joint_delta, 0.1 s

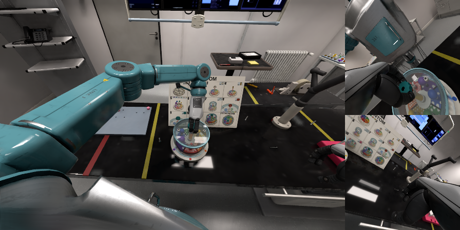R joints 64 84 -62 135 58 -69 56, 394 -325 201, 0 0 -100, 100 0 0, 40, tips 15 19 125, 21 74 125, 4 75 125. L joints 91 13 -99 59 128 -97 -115, 443 79 160, -1 -2 -100, 94 34 -2, 29, tips 23 -26 124, 23 -70 125, 6 -69 125. Torso joints 453. Base. Head 23 45. Camera 104 32 562, 65 27 -71, 39 -92 0

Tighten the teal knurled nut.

R500501500500500502499499t500500500i500500500m500500500 L511404467424432377252484t490476492i499512497m500511496 E500500
